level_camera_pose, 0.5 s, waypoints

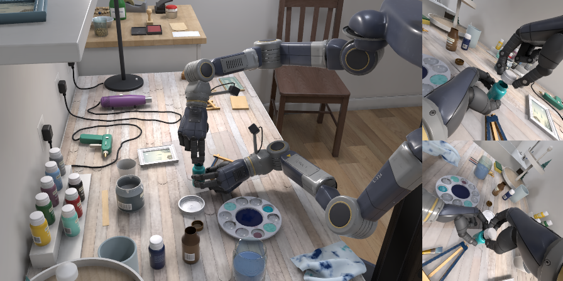R -22 665 993, 0 100 1, -11 1 -99, 24, tips 14 27 124, 24 66 125, 7 66 126, -11 43 56, -22 42 51. L -19 733 988, -84 41 37, 44 8 90, 30, tips 15 -24 124, 24 -68 126, 6 -68 125, -10 -43 56, -22 -42 51. Camera 768, 1 53 85, 100 -2 0
R494666498500600501489501401024t500500500i500500500m500500500r500500500l500500500 L495683497416541537544508590030t500500500i500500500m500500500r500500500l500500500

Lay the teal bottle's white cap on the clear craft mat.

R493666498500600501487501401009t501508498i499496499m499494498 L495683497416541537544508590014t500486496i499509498m500506498
